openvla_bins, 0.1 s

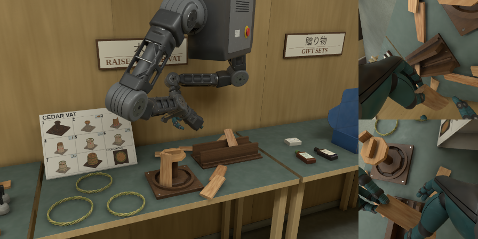R 43 4 1457, 76 64 -7, -64 77 4, 81, tips 15 -1 124, 23 95 126, 7 95 126, -10 40 66. L 68 17 1380, 8 1 100, -78 -62 7, 8, tips 16 -36 123, 24 -59 125, 5 -58 125, -10 -42 57. Base. Camera 692, -1 -94 -33

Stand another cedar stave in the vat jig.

126 121 135 130 130 129 192 128 129 128 128 128 128 128 127 128 128 128 128 128 128 128 128 128 128 0 128 128 128 128 128 128 128 128 128 128 128 128 128 128 128
